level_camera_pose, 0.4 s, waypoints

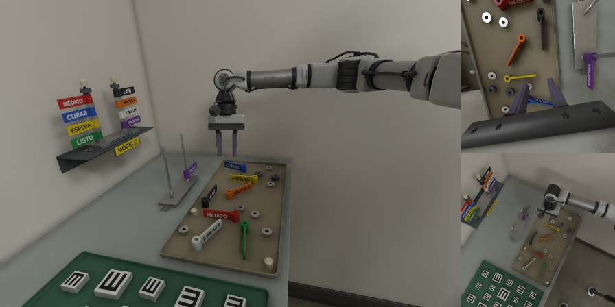R -26 275 682, -4 98 -21, -99 0 17, 38. Camera 381, -2 38 92, 100 5 0
R494569421496598479401500517038

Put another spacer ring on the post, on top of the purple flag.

R501575380511589456402501478038
